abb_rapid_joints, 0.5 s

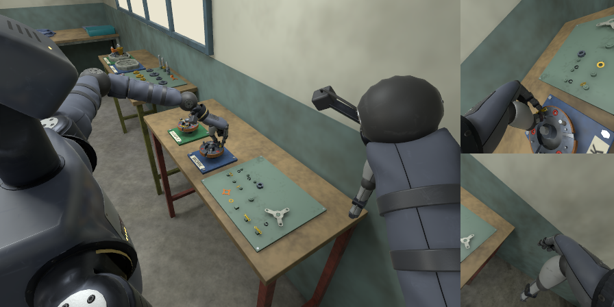R joints 99 60 -62 111 -101 98 -133, 505 -275 356, 0 0 -100, 100 0 0, 96, tips 15 -12 123, 21 106 124, 4 106 125, -13 107 122, -28 104 102. L joints 101 68 -120 91 103 -30 -13, 586 365 75, 7 -3 -100, -88 48 -7, 0, tips 15 -36 124, 16 -53 126, 7 -45 65, -10 -43 57, -21 -41 52. Torso joints 704. Base. Camera 131 -389 672, 45 67 -60, 83 -56 0
T_ROB_R: MoveAbsJ [99.4,60.0,-62.1,111.1,-101.1,98.2,-133.1], vmax, fine, tool0;
T_ROB_R: g_MoveTo 96.0;
T_ROB_R: Set_thumb [14.9,-12.0,123.1];
T_ROB_R: Set_index [21.1,105.6,124.2];
T_ROB_R: Set_middle [3.9,106.3,125.3];
T_ROB_R: Set_ring [-12.5,106.7,121.6];
T_ROB_R: Set_little [-28.1,104.4,102.2];
T_ROB_L: MoveAbsJ [101.4,67.9,-120.0,91.5,102.7,-29.7,-12.8], vmax, fine, tool0;
T_ROB_L: g_MoveTo 0.0;
T_ROB_L: Set_thumb [14.8,-35.9,124.0];
T_ROB_L: Set_index [16.3,-53.5,125.5];
T_ROB_L: Set_middle [6.6,-44.7,64.5];
T_ROB_L: Set_ring [-9.9,-42.8,57.0];
T_ROB_L: Set_little [-21.5,-41.1,52.2];
Set_torso [704.2];
Set_base [0.0,0.0,0.0];

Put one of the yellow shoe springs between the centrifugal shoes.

T_ROB_L: MoveAbsJ [100.6,67.7,-120.0,91.4,102.5,-28.9,-12.8], vmax, fine, tool0;
T_ROB_L: Set_thumb [15.9,-42.8,122.1];
T_ROB_L: Set_index [17.4,-46.2,122.7];
T_ROB_L: Set_middle [6.6,-44.3,64.6];
T_ROB_L: Set_ring [-10.0,-43.0,56.8];
T_ROB_L: Set_little [-21.0,-41.1,52.2];
